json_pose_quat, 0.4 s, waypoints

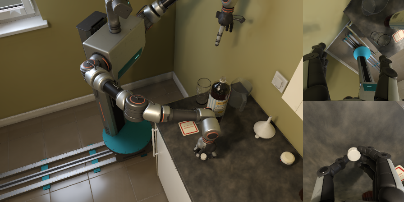R 751 -278 41, 0 0 -100, -100 6 0, 21, tips 0 -19 144, 23 18 146, 0 20 146, -23 14 144. L 583 261 366, 0 0 -100, 0 -100 0, 126, tips 0 76 145, 23 -74 147, 0 -74 147, -23 -74 147. Base. Camera 888 -963 1250, -35 54 -76, 86 51 -4
{"right": {"position": [0.751, -0.278, 0.041], "rotation": [0.002, -0.686, 0.728, 0.001], "gripper": 0.021, "thumb": [0.000, -0.019, 0.144], "index": [0.023, 0.018, 0.146], "middle": [0.000, 0.020, 0.146], "ring": [-0.023, 0.014, 0.144]}, "left": {"position": [0.583, 0.261, 0.366], "rotation": [0.000, 1.000, 0.000, 0.000], "gripper": 0.126, "thumb": [0.000, 0.076, 0.145], "index": [0.023, -0.074, 0.147], "middle": [0.000, -0.074, 0.147], "ring": [-0.023, -0.074, 0.147]}, "base": [0.000, 0.000, 0.000]}

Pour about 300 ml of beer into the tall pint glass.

{"right": {"position": [0.728, -0.280, 0.131], "gripper": 0.007, "thumb": [0.000, -0.013, 0.142], "index": [0.023, 0.016, 0.145], "middle": [0.000, 0.014, 0.144], "ring": [-0.023, 0.014, 0.145]}, "left": {"position": [0.582, 0.261, 0.366]}}
